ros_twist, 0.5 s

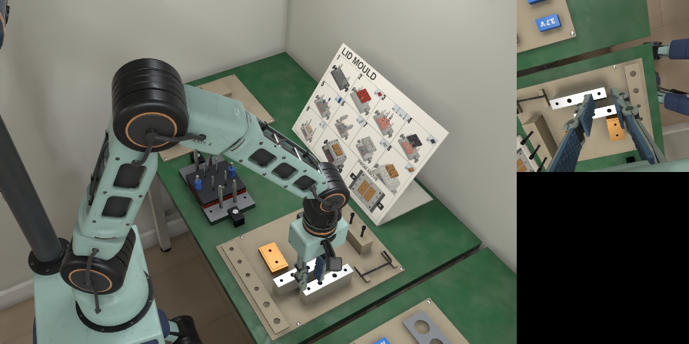R 419 -65 126, 0 0 -100, -98 -19 0, 32. Base. Camera 115 -566 1059, 23 64 -73, 94 -33 1

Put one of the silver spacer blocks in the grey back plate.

twist: {linear: {x: 0.057, y: 0.021, z: 0.015}, angular: {x: 0.00, y: 0.00, z: -0.75}}
gripper: {position: 0.032}
cmd_vel: {linear: {x: 0.000, y: 0.000}, angular: {z: 0.000}}
